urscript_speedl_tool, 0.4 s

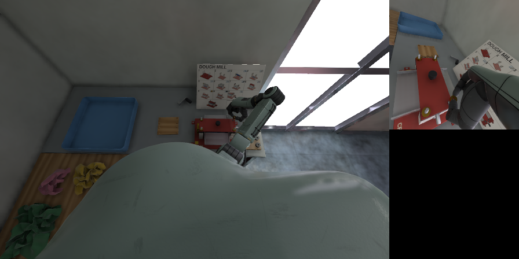R 230 749 462, -7 98 -17, -69 7 72, 6, tips 22 37 129, 24 69 131, 8 55 76, -13 52 68. Base. Camera 1699, 0 89 45, 100 0 0

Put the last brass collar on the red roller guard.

speedl(in_tool([-0.006, 0.004, 0.049, 0.09, 0.17, 0.00]), a=5)
rq_move(255)
set_thumb([0.000, 0.000, 0.000])
set_index([0.000, 0.000, 0.000])
set_middle([0.000, 0.000, 0.000])
set_ring([0.000, 0.000, 0.000])
set_base([0.000, 0.000, 0.000])
